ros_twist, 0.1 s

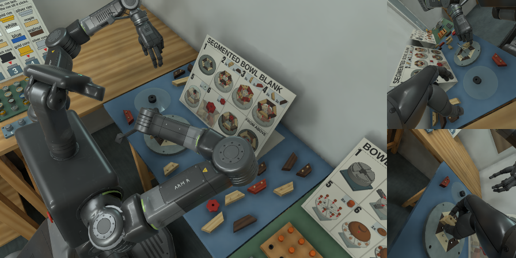R 327 89 67, 25 -4 -97, 17 99 0, 10, tips 15 29 124, 15 64 125, 6 44 65, -10 41 58, -21 41 53. L 482 333 169, 6 -3 -100, 4 100 -3, 77, tips 15 0 124, 24 -90 125, 6 -94 125, -10 -40 66, -22 -39 60. Base. Camera 59 -530 931, 36 50 -79, 80 -59 -1

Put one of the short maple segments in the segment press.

right_twist: {linear: {x: -0.028, y: 0.013, z: 0.180}, angular: {x: 0.00, y: 0.00, z: 0.00}}
right_gripper: {position: 0.000}
right_thumb: {thumb_x: 0.000, thumb_y: 0.000, thumb_z: 0.000}
right_index: {index_x: 0.000, index_y: 0.000, index_z: 0.000}
right_middle: {middle_x: 0.000, middle_y: 0.000, middle_z: 0.000}
right_ring: {ring_x: 0.000, ring_y: 0.000, ring_z: 0.000}
right_little: {little_x: 0.000, little_y: 0.000, little_z: 0.000}
left_twist: {linear: {x: -0.034, y: -0.090, z: 0.056}, angular: {x: -0.31, y: -0.54, z: -0.22}}
left_gripper: {position: 0.056}
left_thumb: {thumb_x: 0.000, thumb_y: -0.048, thumb_z: -0.001}
left_index: {index_x: 0.000, index_y: 0.049, index_z: -0.002}
left_middle: {middle_x: 0.000, middle_y: 0.041, middle_z: 0.000}
left_ring: {ring_x: 0.000, ring_y: 0.000, ring_z: 0.000}
left_little: {little_x: 0.000, little_y: 0.000, little_z: 0.000}
cmd_vel: {linear: {x: 0.000, y: 0.000}, angular: {z: 0.00}}
